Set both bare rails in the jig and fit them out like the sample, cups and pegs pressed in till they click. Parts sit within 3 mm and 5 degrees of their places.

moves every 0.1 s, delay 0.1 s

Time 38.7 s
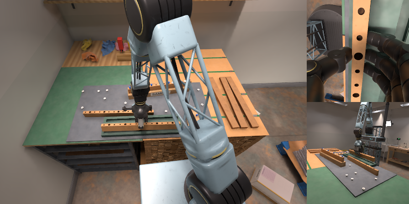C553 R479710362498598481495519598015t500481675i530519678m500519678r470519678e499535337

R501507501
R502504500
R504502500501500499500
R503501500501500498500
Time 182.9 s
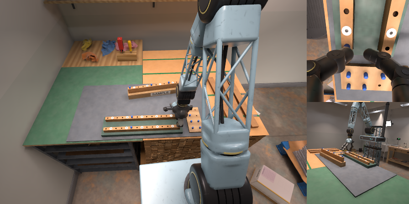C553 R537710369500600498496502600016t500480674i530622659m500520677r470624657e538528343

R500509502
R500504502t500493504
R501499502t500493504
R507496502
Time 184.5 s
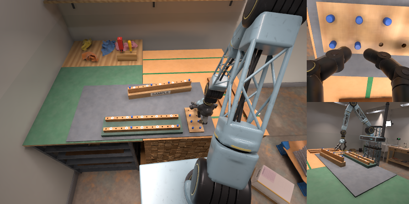C553 R576717376500600500496500600019t500477676i530622659m500520677r470624657e569536347

hold
R499507500
R499514500
R500516500
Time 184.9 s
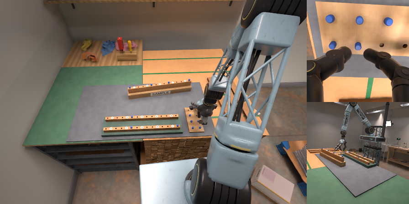C553 R576719376500600500496500600019t500477676i530622659m500520677r470624657e569538350

R500512500t500502500i500502498m500500501
R500507500t500505500m500496501
R500504500
R500502500t500505500i500503497m500494500
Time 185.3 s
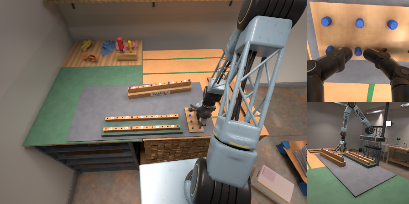C553 R576723376500600500496500600012t500481676i530621660m500517679r470624657e570541352

Rt500505500m500494500
Rt500502500m500497499
Rt500502499i500503497m500495498r500499501
R500499500t500505498i500500499m500490496r500494505
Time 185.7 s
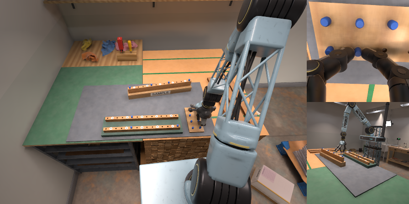C553 R576723376500600500496500600009t500482676i530620661m500515679r470624658e570541353

R500494500t500507497i500496503m500487495r500493506
R498488500i500494505m500488495r500492506
R487482502t500508497i500494504m500488495r500492506
R473479504i500496503r500492506
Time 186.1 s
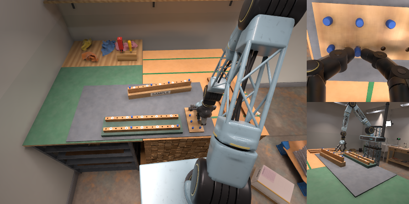C553 R572718377500600500496500600008t500483676i530611668m500514678r470614665e567538350

R461478505i500497502r500492505
R455479506i500495503r500492505
R453480507i500497502r500492505
R451482507i500497502r500492505
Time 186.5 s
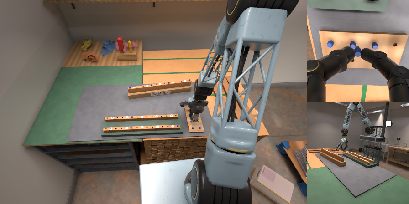C553 R554709380500600500496500600008t500483676i530607671m500514678r470605671e552531345

R451487508i500497502r500492505
R454492507i500498501r500494503
R467501505
R481508502
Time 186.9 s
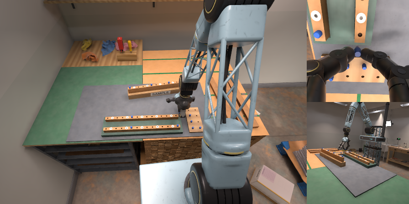C553 R538707382501600500496500600008t500483676i530605672m500514678r470598675e539529343

R493508501i500498501r500498501
hold
Ri500497502r500498501
hold
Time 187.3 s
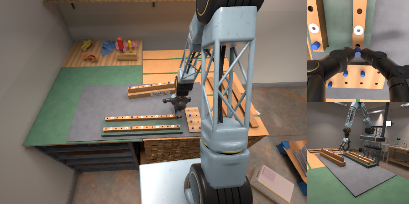C553 R537708383500600500496500600008t500483676i530603673m500514678r470596676e538530345

hold
Ri500500499r500499500
hold
Ri500500499
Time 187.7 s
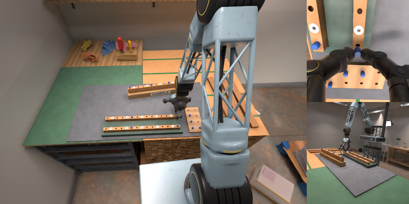C553 R537708383500600500496500600008t500483676i530601673m500514678r470595676e538530344

Ri500496502
Ri500494503
hold
R500502501
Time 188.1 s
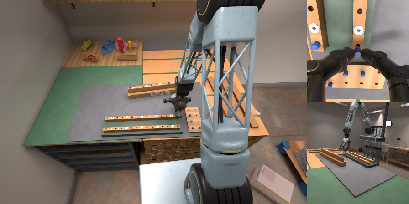C553 R537708382500600500496500600008t500483676i530597675m500514678r470595676e538530344

R500505501
R500506501
R500505500
R500503500
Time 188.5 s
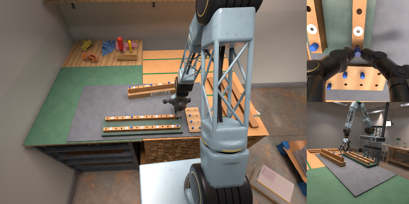C553 R537711383500600500496500600008t500483676i530596676m500514678r470595676e538532346

R500503500
hold
R500502500
hold
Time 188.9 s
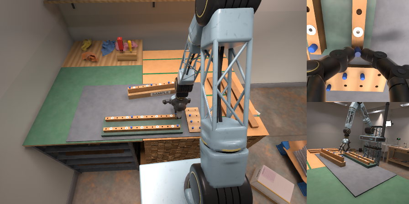C553 R537711383500600500496500600007t500483676i530596676m500514678r470595676e538532347

hold
R500503500t500510496i500501499m500484493r500502499
R500506499t500519492i500504498m500472486r500505498
R500509499t500527486i500503498m500460476r500504498
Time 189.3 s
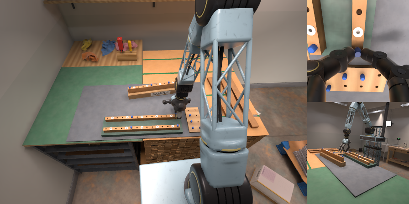C553 R536712383500600500496500600006t500484675i530597675m500514678r470596676e538533348

R500510499i500501500r500501500
R500511499i500497501m500459476r500498501
R500512500m500460476r500497501
R500511500i500497501
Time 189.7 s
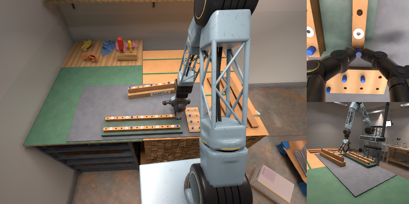C553 R536714383500600501496499600005t500485674i530596675m500513677r470597676e538534349

R500510499t500519491m500469484
R500505499t500507497i500501500m500489496r500501500
R500501499t500499500m500500501r500502500
hold
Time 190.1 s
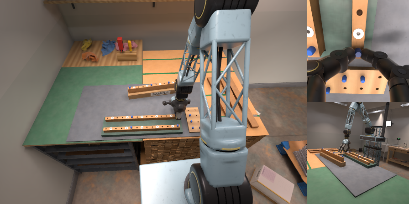C553 R536713383500600501496499600008t500483675i530597675m500515678r470597676e538534348

R500501500m500500499
Rt500499500m500500499
Rt500497500m500502500
Rt500497500m500502500
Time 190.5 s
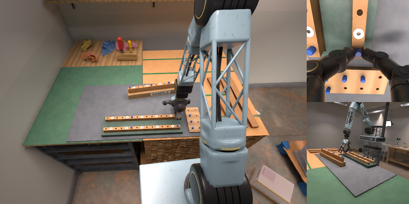C553 R537714383500600500496500600011t500482675i530597675m500516677r470597676e538534349

R500498500t500497500m500502500
R500489501t500499500
R500480504i500511494m500502500r500510494
R500483510t500499501i500517490r500515491
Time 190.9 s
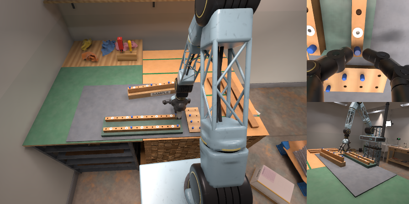C553 R536708384500600501496499600015t500480675i530601673m500519677r470602673e538531346

R499492516t500498501i500519488m500502501r500516490
R499500514499500500500i500517488r500516489
R499504509i500512491r500513490
R500507503i500508494r500510492
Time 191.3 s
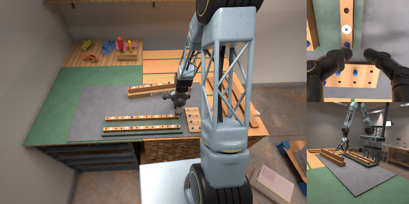C553 R536708389500600500496500600018t500478676i530621660m500520678r470621661e538532346

R500509501
R500509501i500502498
R500511500t500498501
Rt500497502
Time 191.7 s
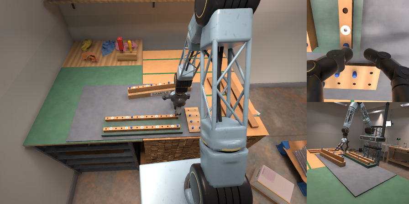C553 R536710389500600499496501600017t500480674i530622659m500520678r470624657e538533348

Ri500502498
Rt500495503
hold
Rt500494504
R500504501t500494504
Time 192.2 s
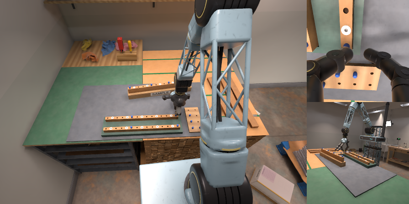C553 R536709389500600498496502600018t500479674i530621660m500520678r470624657e538533348

R501499501t500493504
R506496500
R514495499
R530499500t500499501
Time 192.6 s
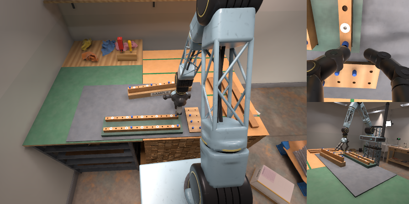C553 R539708389500600499496501600023t500474678i530621660m500520678r470624657e540532346

R544507500t500503499i500505496
R550514500t500504498
R548517500
R534516499i500501499
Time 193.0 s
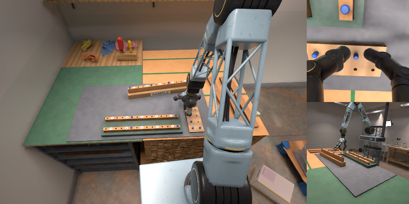C553 R560714389500600499496501600020t500477676i530625657m500520678r470624657e553535350

R520514500
R508509500
hold
hold
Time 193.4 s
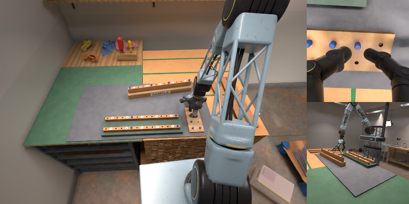C553 R563717389500600500496500600019t500477676i530625657m500520678r470624657e558538352

hold
R500507500
R500514500
R500516500
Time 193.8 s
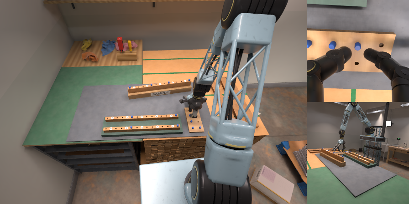C553 R563719389500600500496500600019t500477676i530625657m500520678r470624657e558540354

R500512500t500502500m500498500
R500508499t500505500m500495500
R500504500t500505500m500495500
Rt500505500m500494500
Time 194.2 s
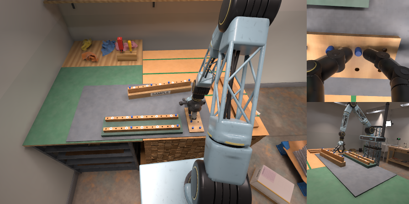C553 R563723388500600500496500600012t500481676i530625657m500516678r470624657e558543357

R500500500t500505500m500494500
Rt500501500m500498499
Rt500504498i500497503m500494497r500499501
R500499500t500506497i500493506m500489495r500495505
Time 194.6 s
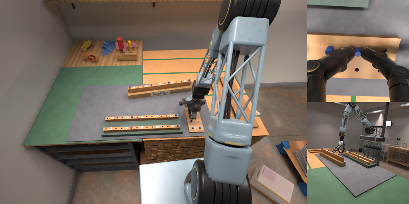C553 R563723388500600500496500600009t500483676i530624658m500515678r470624658e558543357

R500494500t500507497i500493506m500488495r500491508
R499486500t500508497i500492506m500487495r500491507
R493473498i500492506r500492506
R483465496i500492506m500488495r500492506
